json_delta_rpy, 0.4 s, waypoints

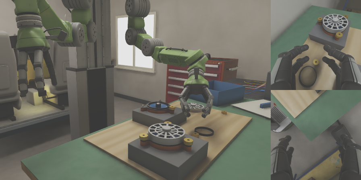R 357 -502 235, 15 2 -99, 78 -61 11, 126, tips 18 -74 147, 18 74 147, -18 74 147, -18 -74 147. L 613 -78 112, 37 -65 -66, -90 -43 -8, 38, tips 19 27 146, 18 -27 146, -18 -27 147, -18 27 147. Base. Camera 907 -726 351, -65 72 -23, 74 67 1

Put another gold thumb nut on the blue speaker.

{"right": {"position": {"x": 0.0, "y": -0.1, "z": -0.1}}, "left": {"position": {"x": 6.1, "y": 0.3, "z": -71.2}, "rotation": {"roll": -3.3, "pitch": 3.1, "yaw": 4.5}, "thumb": {"thumb_x": 0.0, "thumb_y": 0.2, "thumb_z": 0.0}, "index": {"index_x": 0.0, "index_y": -0.8, "index_z": -0.1}, "middle": {"middle_x": 0.0, "middle_y": 0.3, "middle_z": -0.1}, "ring": {"ring_x": 0.0, "ring_y": 0.0, "ring_z": 0.3}}}
